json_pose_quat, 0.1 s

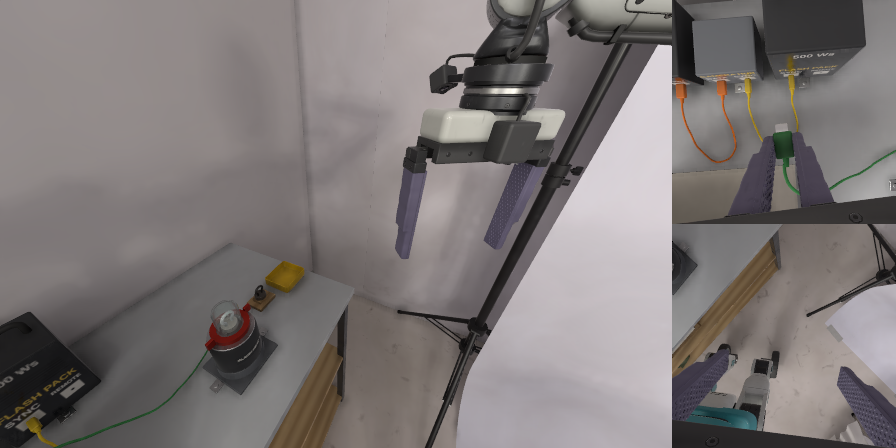R 387 -211 1210, 0 0 -100, 0 -100 0, 128. L 346 462 1001, 12 18 -98, 85 -52 1, 21. Base. Camera 159 -14 1392, 85 -13 -51, -16 -99 0
{"right": {"position": [0.387, -0.211, 1.210], "rotation": [0.001, -1.000, 0.000, 0.000], "gripper": 0.128}, "left": {"position": [0.346, 0.462, 1.001], "rotation": [0.049, -0.867, -0.486, -0.094], "gripper": 0.021}, "base": [0.000, 0.000, 0.000]}

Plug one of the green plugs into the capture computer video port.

{"right": {"rotation": [0.000, -1.000, 0.000, 0.000]}, "left": {"position": [0.316, 0.509, 0.985], "rotation": [0.063, -0.876, -0.463, -0.117], "gripper": 0.000}}
